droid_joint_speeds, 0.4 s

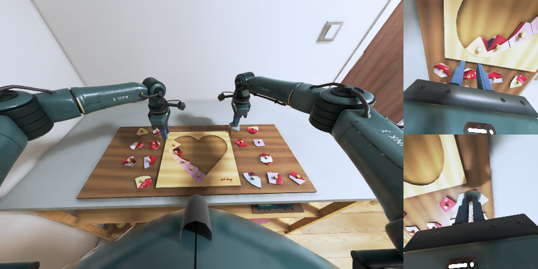R joints 89 18 -102 47 -83 80 -61, 621 -185 75, 0 0 -100, 100 -1 0, 11. L joints 90 28 -99 77 -88 81 -44, 544 143 86, 1 0 -100, -100 6 -1, 27. Torso joints 368. Base. Camera 111 -3 500, 71 -2 -70, -3 -100 0

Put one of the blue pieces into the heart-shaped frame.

[0.02, -0.05, 0.03, 0.45, -0.09, -0.01, -0.95, 1.00, -0.04, 0.10, 0.05, -0.60, 0.05, 0.05, -1.39, 0.76, 0.000, 0.000, 0.000, 0.000]
